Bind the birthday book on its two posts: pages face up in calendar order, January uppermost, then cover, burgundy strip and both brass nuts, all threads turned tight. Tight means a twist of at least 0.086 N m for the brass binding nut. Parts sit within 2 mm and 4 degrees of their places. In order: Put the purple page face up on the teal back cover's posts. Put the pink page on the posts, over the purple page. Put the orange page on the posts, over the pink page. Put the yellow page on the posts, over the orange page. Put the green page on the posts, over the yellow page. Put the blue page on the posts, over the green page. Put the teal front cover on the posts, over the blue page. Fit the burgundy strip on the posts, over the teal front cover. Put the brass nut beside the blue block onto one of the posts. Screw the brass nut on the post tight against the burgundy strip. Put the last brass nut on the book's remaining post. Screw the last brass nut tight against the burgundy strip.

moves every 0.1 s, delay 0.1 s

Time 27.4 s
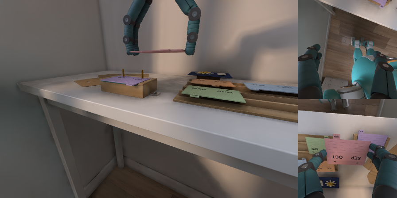C521 R502496315498600500406498535103t500439646i512561647m488558647e570431284 L447471280500600500597500477126t500575645i512426647m488426647e375434273

R459511516
R473517510
R487519505
R496516503
R500511501
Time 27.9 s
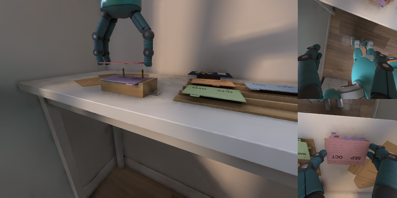C521 R484503322498600499406498535103t500439646i512561647m488558647e551437288 L447471280500600500597500477126t500575645i512426647m488426647e375434273

R500507500
R500505500
R500503500
hold
hold
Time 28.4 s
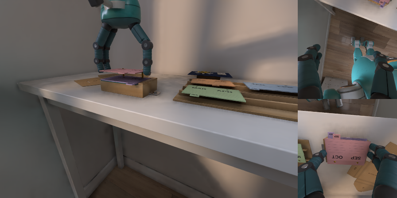C521 R484507322497600500406498535103t500439646i512561647m488558647e551439289 L447471280500600500597500477126t500575645i512426647m488426647e375434273

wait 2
R500501500
hold
R500502500
R500503500
R500503500
